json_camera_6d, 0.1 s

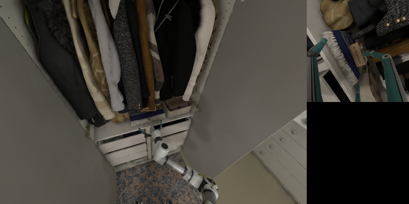R -41 152 1047, -35 -57 74, 73 -66 -17, 157, tips 0 -112 193, 19 11 200, -105 60 188. Base. Head 0 46. Camera 1002, 0 -70 -72
{"arm": {"position": [-0.041, 0.152, 1.047], "rotation": [-0.588, -0.482, -0.650, 0.729, -0.664, -0.167], "gripper": 0.157, "thumb": [0.000, -0.112, 0.193], "index": [0.019, 0.011, 0.200], "middle": [-0.105, 0.060, 0.188]}, "base": [0.000, 0.000, 0.000], "head": [0.001, 0.798]}

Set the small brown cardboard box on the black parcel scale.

{"arm": {"position": [-0.050, 0.123, 1.082], "rotation": [-0.511, -0.551, -0.660, 0.820, -0.544, -0.181], "gripper": 0.158, "thumb": [0.000, -0.112, 0.193], "index": [0.019, 0.011, 0.199], "middle": [-0.104, 0.060, 0.189]}, "base": [0.000, 0.000, 0.000], "head": [-0.002, 0.798]}
